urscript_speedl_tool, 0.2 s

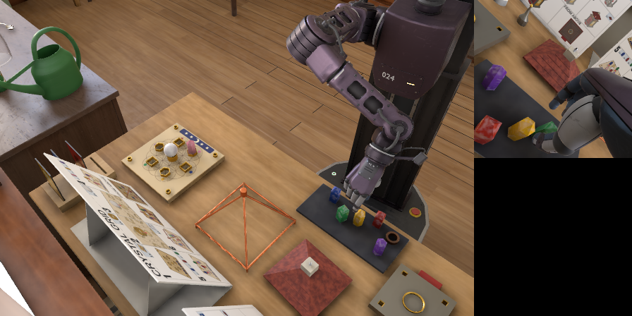R 261 788 548, -1 100 0, -69 -1 -73, 22, tips 12 15 104, 13 63 105, 6 37 62, -8 34 55, -17 33 50. Base. Camera 881, -3 75 67, 100 5 0

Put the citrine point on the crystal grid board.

speedl(in_tool([0.012, -0.005, 0.046, 0.00, 0.00, 0.00]), a=5)
rq_move(187)
set_thumb([0.000, 0.000, 0.000])
set_index([0.000, 0.000, 0.000])
set_middle([0.000, 0.000, 0.000])
set_ring([0.000, 0.000, 0.000])
set_little([0.000, 0.000, 0.000])
set_base([0.000, 0.000, 0.00])
